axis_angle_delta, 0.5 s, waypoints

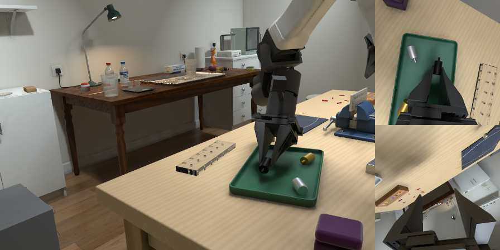R 296 -300 967, 70 6 -71, 23 93 30, 75. L 317 286 889, -14 53 -84, 96 26 1, 17. Camera 42 768 1115, 68 -68 -27, -72 -69 -5

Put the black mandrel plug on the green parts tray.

left position: -0.3 0.0 -1.4; gripper: 1.6
